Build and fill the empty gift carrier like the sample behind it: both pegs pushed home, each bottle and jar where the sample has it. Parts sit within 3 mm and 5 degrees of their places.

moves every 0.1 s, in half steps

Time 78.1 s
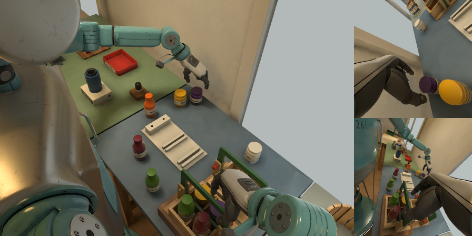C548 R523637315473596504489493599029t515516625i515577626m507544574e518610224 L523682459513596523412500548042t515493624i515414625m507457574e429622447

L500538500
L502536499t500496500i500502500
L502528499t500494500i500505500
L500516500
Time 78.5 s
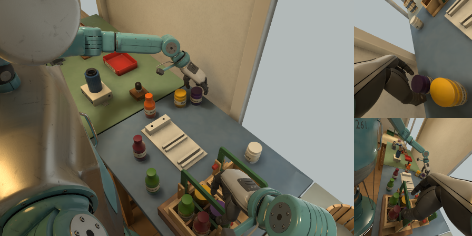C548 R523638315473596504489493599029t515516625i515577626m507544574e518610224 L523689459512597523412500548040t515491624i515415625m507457574e430625445

L500506500t500496500i500505500
Lt500497500i500505500
Lt500497500i500505500
Lt500497500i500505500
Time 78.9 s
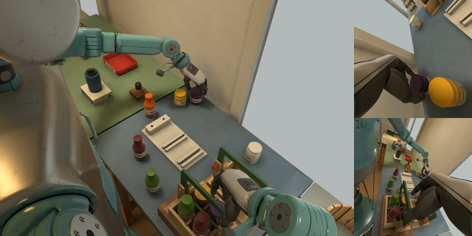C548 R523637315473596504489493599029t515516625i515577626m507544574e518610224 L523690459513596523412500548031t515486624i515422626m507457574e431625444

L500500500t500496500i500505500
Lt500496500i500502500
Lt500496500i500499500
Li500505499
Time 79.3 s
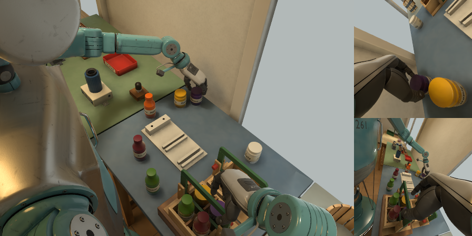C548 R523637315473596504489493599029t515516625i515577626m507544574e518610224 L523690459513596523412500548027t515483625i515424626m507457574e431625444

Lt501488498i502516497m500500498
Lt502479495i503525494m500500497
L500498500t502476494i503525493m500500497
L499488496t502475494i503526493m500500497
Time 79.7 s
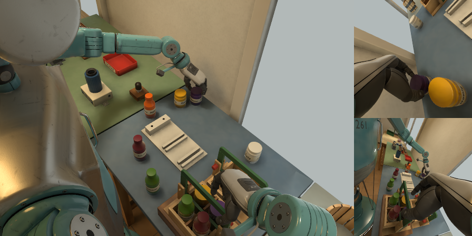C548 R523638315473596504489493599029t515516625i515577626m507544574e518610224 L523690459513596523412500548025t515481624i515427625m507457572e431625444

L501476484m500500497
L503466453500502500500m500500497
L501460422500504500500t502474493i503525493m500500497
L501460404500504500500
